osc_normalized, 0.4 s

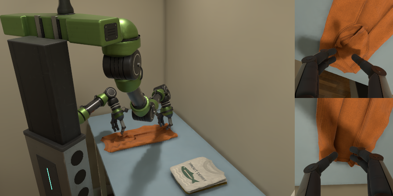R 614 -88 865, 5 16 -99, 28 94 17, 29, tips 0 -24 146, 12 22 147, -12 22 147. L 401 115 877, 0 0 -100, -23 -97 0, 38, tips 0 28 146, 12 -27 147, -12 -26 146. Base. Camera -645 -836 1693, 75 52 -39, 56 -83 -3

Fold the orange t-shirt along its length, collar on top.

[-0.048, 0.005, 0.101, -0.040, 0.007, 0.024, 0.53, 0.000, 0.000, 0.000, 0.000, 0.000, 0.000, 0.000, 0.000, 0.000, -0.004, -0.029, 0.041, 0.000, 0.000, 0.000, 0.37, 0.000, 0.007, 0.000, 0.000, -0.007, 0.000, 0.000, -0.006, 0.000, 0.000, 0.000, 0.000]
